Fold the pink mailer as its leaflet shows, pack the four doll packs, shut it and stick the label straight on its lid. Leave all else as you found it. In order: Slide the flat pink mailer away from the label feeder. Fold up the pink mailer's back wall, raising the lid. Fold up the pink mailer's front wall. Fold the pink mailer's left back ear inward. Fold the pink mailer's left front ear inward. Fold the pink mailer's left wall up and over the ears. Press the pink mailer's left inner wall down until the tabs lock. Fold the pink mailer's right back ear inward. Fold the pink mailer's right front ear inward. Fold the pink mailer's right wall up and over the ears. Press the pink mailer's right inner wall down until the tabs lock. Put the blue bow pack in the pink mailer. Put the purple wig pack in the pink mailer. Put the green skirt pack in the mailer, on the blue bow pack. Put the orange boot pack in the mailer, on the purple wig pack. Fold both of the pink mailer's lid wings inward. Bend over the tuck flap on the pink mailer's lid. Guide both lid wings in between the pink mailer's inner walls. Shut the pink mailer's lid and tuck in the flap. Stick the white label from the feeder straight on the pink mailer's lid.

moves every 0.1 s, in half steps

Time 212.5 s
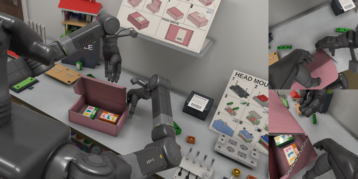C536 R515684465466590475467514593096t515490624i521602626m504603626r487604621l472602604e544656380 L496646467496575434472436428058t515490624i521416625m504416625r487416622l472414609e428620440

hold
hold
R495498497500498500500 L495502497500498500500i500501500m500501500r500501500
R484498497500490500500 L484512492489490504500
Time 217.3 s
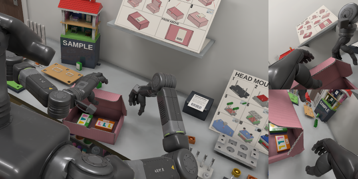C536 R525673456494600495450501587049t515515625i521581626m504578625r488578622l472581609e555654368 L486650446538572559476569431074t515497625i521408625m504408626r488408622l473406607e399633448

Rt500502500i500496500m500496500r500497500l500496500 Lt500501500l499500500
Rt500502500i500496500
Rt500505500 Ll500501501
Rt499500500i500499500 L498496495l500501500
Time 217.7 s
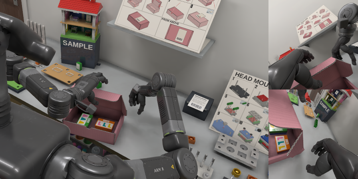C536 R524673456493600495450501587043t515518625i521576626m504575625r488576622l472578609e555654368 L486650446538572559477569431075t515498625i521408625m504408626r488408622l472406608e399633448

Rt500503500i500498500m500499500
Rt500501500i500499500m499500500 Ll500499500
Rt500501500m499500500
R497496496m500501500
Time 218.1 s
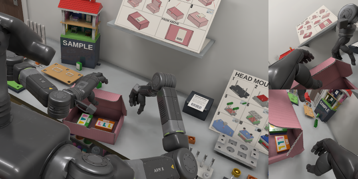C536 R524673456493600495450501587041t515519625i521575626m503575625r488576622l472578609e555654368 L486649445538572559477569431075t515498625i521408625m504408626r488408622l473407608e400633448

hold
R502494490505498494500m501500500 L497496492
R517488473525492476500 L492492474
R530480455540488462500 L487488456t500497500i500502500m500502500r500502500l500502501e521496497
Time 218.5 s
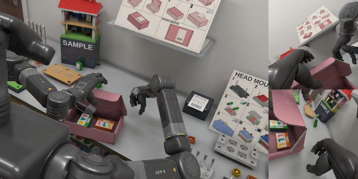C536 R527671453503600505448497585042t515518625i521575626m504575625r488576622l472578609e556654365 L486649443538572559477569431075t515498625i521408625m504408626r488408622l473406607e401633448

R535480450544486459500 L487488447500502500500t500495500i500504500e528508493
R528482456538488463500 L492492447502502501500t500501500i500501500m500501500r500500499l500499500e524580478
R522488464534488465500 L495498451501504503500t500497500i500503500m500501499r500501500l500501500e523666447
R523486465539486461500 L491504449504504506500t500501500i500499500m500501500e524680427
